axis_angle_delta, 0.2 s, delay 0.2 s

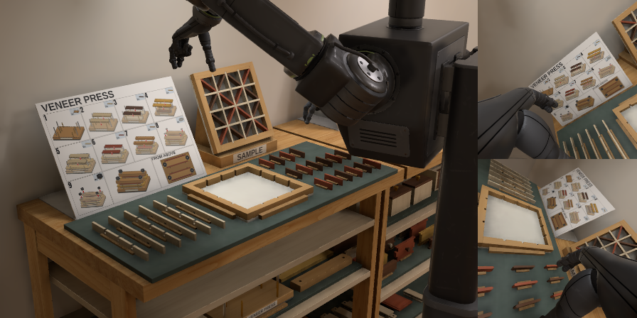R 379 -413 163, 0 0 -100, 87 50 0, 81, tips 13 -11 103, 20 89 104, 5 90 105, -9 33 56, -18 32 50. L 505 31 386, -4 1 -100, -100 8 4, 81, tips 13 11 103, 20 -89 104, 5 -90 105, -8 -33 56, -18 -33 50. Base. Camera -320 1216 705, 48 -80 -35, -86 -51 0

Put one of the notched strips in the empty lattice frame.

right position: 0.1 0.1 0.0; thumb: 0.0 0.0 0.0; index: 0.0 0.0 0.0; ring: 0.0 0.0 0.0; little: 0.0 0.0 0.0
left position: 1.3 2.1 -10.0; rotation: -0.05 0.19 -0.98 31.0; thumb: 0.0 0.0 0.0; index: 0.0 0.0 0.0; ring: 0.0 0.0 -0.1; little: 0.0 0.0 0.0
base: 0.0 0.0 0.0
